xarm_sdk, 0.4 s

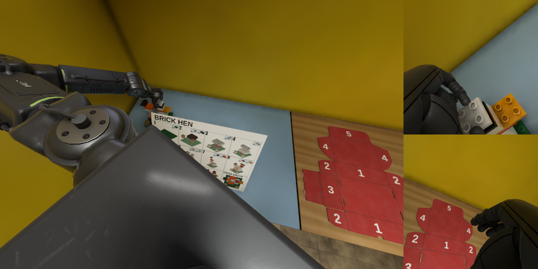R 462 -332 1290, 0 0 -100, 100 0 0, 81, tips 13 -10 103, 18 89 104, 3 90 105, -11 90 102, -24 88 86. L 328 516 969, -7 -12 -99, -87 -48 12, 17, tips 14 -19 91, 14 -59 91, 5 -38 54, -9 -35 48, -18 -35 44. Base. Head 40 61. Camera 101 43 1519, 36 31 -88, 65 -76 0
right.set_servo_cartesian([461.6, -331.8, 1289.7, -179.8, 0.0, 90.0])
right.set_gripper_position(850)
right.move_thumb(12.5, -10.4, 103.3)
right.move_index(17.7, 89.0, 104.3)
right.move_middle(3.3, 89.6, 105.3)
right.move_ring(-10.5, 89.9, 102.2)
right.move_little(-23.6, 87.8, 85.8)
left.set_servo_cartesian([327.9, 516.4, 969.0, 172.9, -4.3, -60.5])
left.set_gripper_position(177)
left.move_thumb(13.7, -18.9, 90.8)
left.move_index(14.4, -58.6, 91.3)
left.move_middle(5.2, -37.9, 54.3)
left.move_ring(-8.8, -35.3, 48.0)
left.move_little(-18.2, -34.6, 43.5)
base.move(0.0, 0.0, 0.0)
head.move(40.4, 61.3)

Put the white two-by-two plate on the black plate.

right.set_servo_cartesian([461.4, -331.7, 1289.9, -179.9, -0.1, 90.1])
left.set_servo_cartesian([327.8, 516.3, 962.2, 173.0, -4.3, -60.5])
left.set_gripper_position(18)
left.move_thumb(14.1, -22.3, 89.5)
left.move_index(15.1, -53.9, 89.9)
left.move_middle(5.2, -37.5, 54.7)
left.move_ring(-8.5, -35.0, 48.2)
left.move_little(-17.8, -34.6, 43.5)
base.move(-0.1, -0.1, 0.0)
head.move(40.3, 61.3)
